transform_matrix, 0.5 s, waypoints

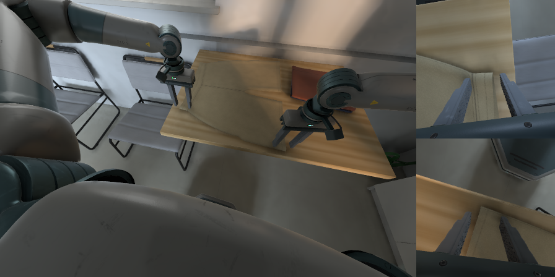R 458 -182 26, 0 1 -100, -23 97 1, 55. L 533 273 31, 0 0 -100, -9 100 0, 55. Base. Camera 120 21 500, 49 15 -86, 30 -95 0
right matrix: -0.973 -0.231 0.000 0.458 -0.231 0.973 0.006 -0.182 -0.001 0.005 -1.000 0.026; gripper: 0.055
left matrix: -0.996 -0.085 0.000 0.533 -0.085 0.996 -0.001 0.273 0.000 -0.001 -1.000 0.031; gripper: 0.055
base: 0.000 0.000 0.000

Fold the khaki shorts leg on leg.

right matrix: -0.973 -0.232 -0.001 0.457 -0.232 0.973 0.007 -0.182 -0.001 0.007 -1.000 0.014
left matrix: -0.996 -0.085 0.000 0.533 -0.085 0.996 -0.001 0.272 0.000 -0.001 -1.000 0.018
